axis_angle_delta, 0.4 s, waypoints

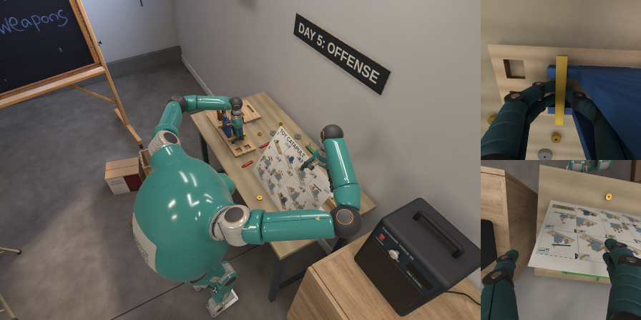R 452 -239 299, 0 0 -100, 0 100 0, 126, tips 0 -75 146, 12 74 147, -12 74 147. L 509 355 49, 0 -1 -100, 21 98 -1, 7, tips 0 12 145, 12 -12 146, -12 -12 146. Base. Camera -229 -595 1204, 41 52 -75, 78 -63 -1

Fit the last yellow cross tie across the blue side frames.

right position: 0.1 0.0 -0.1; rotation: -0.38 0.92 0.05 0.1; index: 0.0 0.0 0.0; middle: 0.0 0.0 0.0
left position: 0.0 0.0 -0.7; rotation: 0.18 0.98 -0.10 0.2; gripper: 0.0; thumb: 0.0 -2.8 -1.6; index: 0.0 2.4 -1.2; middle: 0.0 2.5 -1.3
base: 0.0 0.0 0.0
